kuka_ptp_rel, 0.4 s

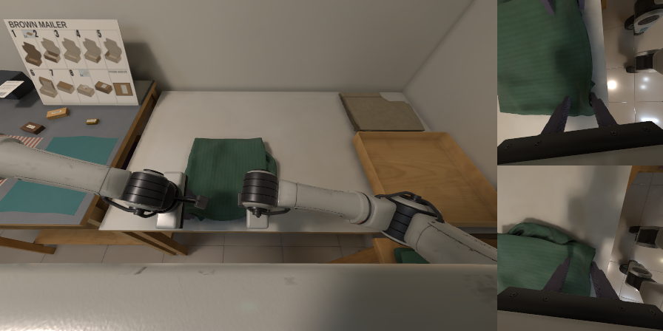R joints 41 17 -76 115 -150 104 173, 351 -20 816, 26 0 -97, -97 0 -26, 50. L joints 88 45 -125 131 -134 66 10, 350 181 816, 26 0 -97, -97 0 -26, 49. Torso joints 401. Base. Head 0 56. Camera 141 0 1358, 56 0 -83, 0 -100 0

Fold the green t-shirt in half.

R: PTP_REL {A1 0.21, A2 -0.70, A3 1.84, A4 1.14, A5 3.29, A6 2.82, A7 0.23}
L: PTP_REL {A1 1.95, A2 0.86, A3 0.80, A4 1.42, A5 4.94, A6 0.35, A7 -2.20}
